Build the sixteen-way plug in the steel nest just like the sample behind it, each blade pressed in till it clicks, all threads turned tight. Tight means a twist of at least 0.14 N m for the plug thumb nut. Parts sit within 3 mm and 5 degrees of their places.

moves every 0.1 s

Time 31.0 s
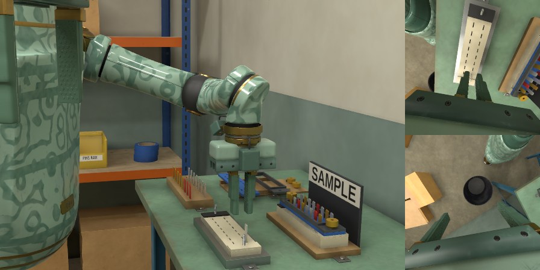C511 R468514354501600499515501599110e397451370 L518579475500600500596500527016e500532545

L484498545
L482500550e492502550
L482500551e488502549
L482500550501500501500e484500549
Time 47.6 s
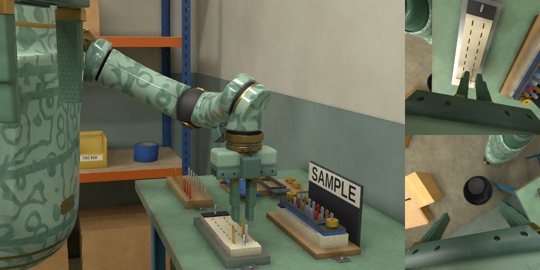C511 R468514354501600499515501599110e397451370 L519582475500600499596500527016e497539543

L492485522
L487492534
L483498544
L481500548501500501500e490501547
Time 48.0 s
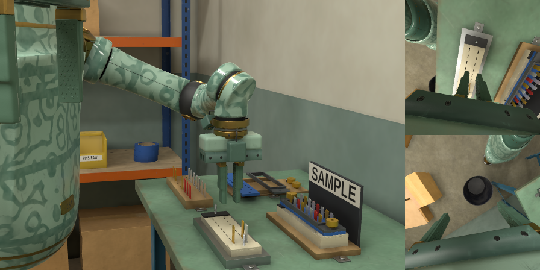C511 R468514355501600499515500599110e397451370 L513578491501600499596499527016e496537558

L481500549e486501547
L481500549e482499548
L481500550e478497549
L481501550e475496548
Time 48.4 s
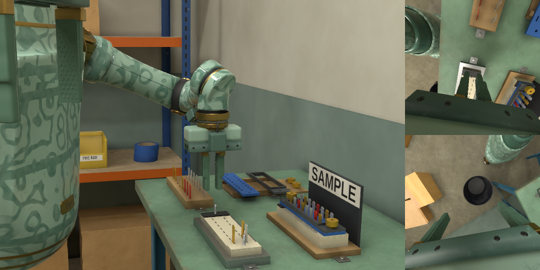C511 R468514355501600499515500599110e397451370 L505578512501600499596499527016e489537579

L481501550e471494547
L481500550e466492546
L481500550
L481500549
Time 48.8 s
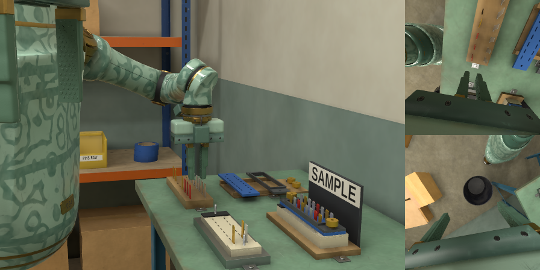C511 R468514355501600499515500599110e397451370 L498578531501600500596500527016e474533600

L483500547
L485502540
L488505532
L493513520
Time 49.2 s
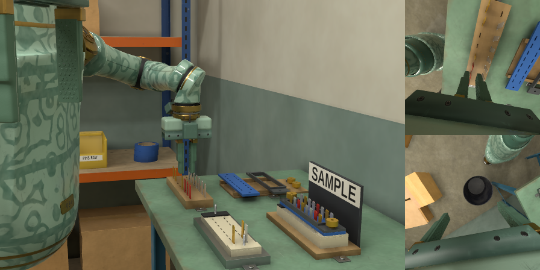C511 R468514355501600499515501599110e397451370 L492580550500600500596500527016e458524613

L496520510
L498519504
L500514501
L500508500
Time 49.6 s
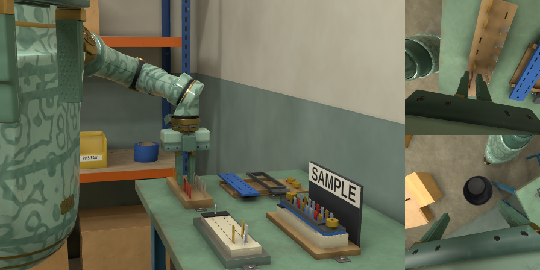C511 R468514355501600499515501599110e397451370 L491587552500600500596500527016e455525614

hold
hold
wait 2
L500499500500500500484
hold
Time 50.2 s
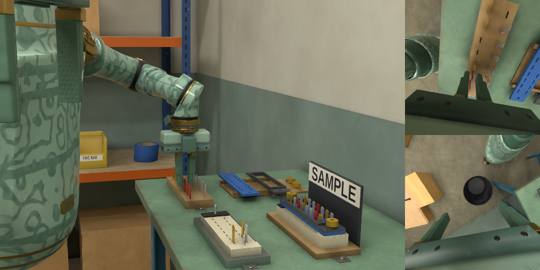C511 R468514355501600499515501599110e397451370 L491587552500600500596500527007e455525614

hold
hold
L500498500
L500487500
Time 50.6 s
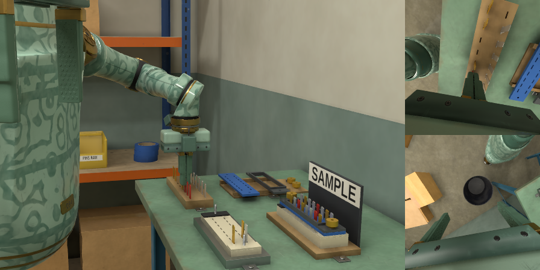C511 R468514355501600499515501599110e397451370 L491586552500600500596500527000e455525614

L500475500
L500468498
L501468494
L504477484
